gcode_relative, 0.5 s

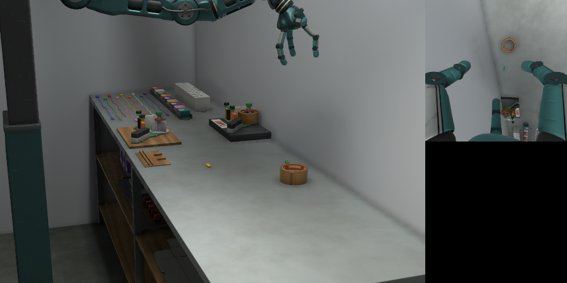R 760 -183 1236, 22 -1 -98, -74 66 -17, 104, tips 0 -61 153, 52 30 153, -52 30 153. Base. Camera -155 -2062 1526, 30 91 -27, 95 -31 0

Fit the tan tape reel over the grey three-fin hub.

G91 G1 X-0.3 Y0.0 Z-55.7 A0.0 B0.0 C0.0 S104.8
